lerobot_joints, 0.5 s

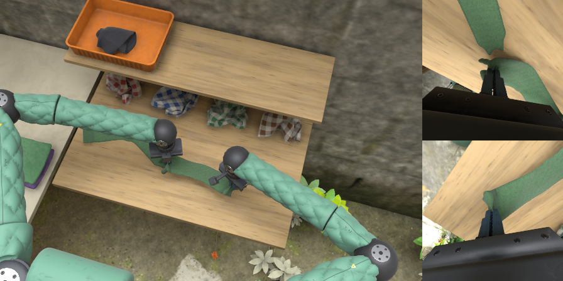R joints 87 55 -96 123 84 -84 -81, 639 -217 107, 0 0 -100, 51 86 0, 3. L joints 95 34 -105 115 89 -77 104, 664 36 107, -1 0 -100, 40 -92 -1, 4. Torso joints 647. Base. Camera -19 -317 1705, 45 12 -89, 28 -96 1
{"right_j1.pos": 87.1, "right_j2.pos": 54.8, "right_j3.pos": -95.7, "right_j4.pos": 122.8, "right_j5.pos": 83.5, "right_j6.pos": -83.9, "right_j7.pos": -80.8, "right_grip.pos": 3, "left_j1.pos": 95.4, "left_j2.pos": 33.7, "left_j3.pos": -104.9, "left_j4.pos": 114.7, "left_j5.pos": 88.9, "left_j6.pos": -77.4, "left_j7.pos": 103.9, "left_grip.pos": 4, "t1.pos": 647.2, "forward.pos": 0.0, "left.pos": 0.0, "turn_left.pos": 0.0}

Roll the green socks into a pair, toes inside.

{"right_j1.pos": 87.3, "right_j2.pos": 42.7, "right_j3.pos": -94.9, "right_j4.pos": 117.1, "right_j5.pos": 84.4, "right_j6.pos": -84.5, "right_j7.pos": -74.7, "right_grip.pos": 1, "left_j1.pos": 96.4, "left_j2.pos": 43.3, "left_j3.pos": -105.8, "left_j4.pos": 114.0, "left_j5.pos": 89.3, "left_j6.pos": -77.9, "left_j7.pos": 93.5, "left_grip.pos": 5, "t1.pos": 647.5, "forward.pos": 0.0, "left.pos": 0.0, "turn_left.pos": 0.0}
